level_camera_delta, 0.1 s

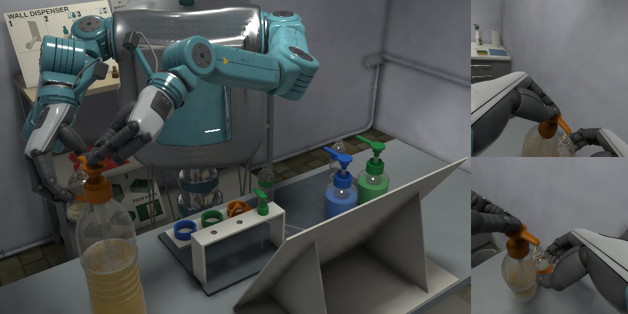R -263 421 676, 44 87 -24, -61 10 -79, 31, tips 15 23 124, 25 69 126, 6 68 125. L -209 344 635, -79 56 -26, -31 1 95, 0, tips 18 -42 124, 17 -50 125, 6 -45 63. Base. Camera 707, -1 48 88, 100 2 0

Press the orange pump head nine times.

R500501499500500500485t502524493i498488496m500489496 L500522498502500499500t500475488i505525487m500500500
